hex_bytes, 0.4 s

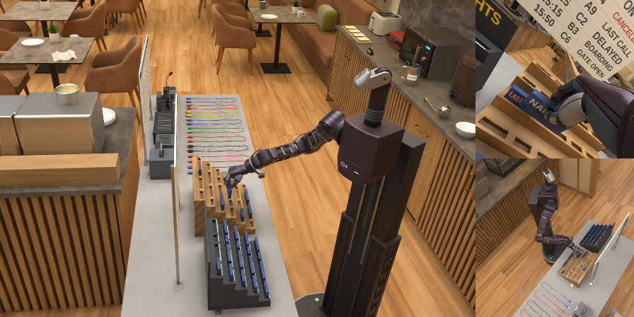R 11 1166 1586, -32 94 -5, -94 -33 -10, 8, tips 13 29 105, 19 50 105, 6 50 105, -9 35 48, -18 35 43. Base. Camera 1379, 2 54 84, 100 -4 0

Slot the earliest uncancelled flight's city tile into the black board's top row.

CAB8E57DC81B83D829FFF80080080080080080080080080080380A7F3800800800800800800
